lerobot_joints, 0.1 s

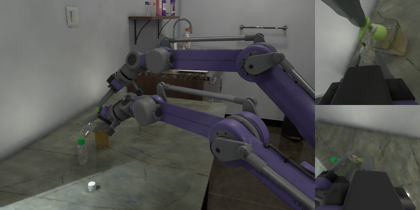R joints 15 39 86 23 42 -31, 746 -321 185, 67 7 -74, 10 -99 0, 0. L joints -33 65 88 -47 32 -2, 761 -256 111, 85 -14 -51, -50 -53 -69, 42. Torso joints 245. Camera 219 523 524, 30 -89 -33, -95 -32 1
{"right_j1.pos": 14.7, "right_j2.pos": 39.4, "right_j3.pos": 85.6, "right_j4.pos": 23.1, "right_j5.pos": 42.1, "right_j6.pos": -31.3, "right_grip.pos": 0, "left_j1.pos": -33.4, "left_j2.pos": 64.7, "left_j3.pos": 87.7, "left_j4.pos": -47.3, "left_j5.pos": 32.1, "left_j6.pos": -2.4, "left_grip.pos": 53, "t1.pos": 244.9}

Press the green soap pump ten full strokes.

{"right_j1.pos": 14.6, "right_j2.pos": 40.4, "right_j3.pos": 88.1, "right_j4.pos": 22.8, "right_j5.pos": 42.4, "right_j6.pos": -31.0, "right_grip.pos": 0, "left_j1.pos": -33.4, "left_j2.pos": 65.6, "left_j3.pos": 87.1, "left_j4.pos": -47.1, "left_j5.pos": 32.2, "left_j6.pos": -2.5, "left_grip.pos": 46, "t1.pos": 244.6}
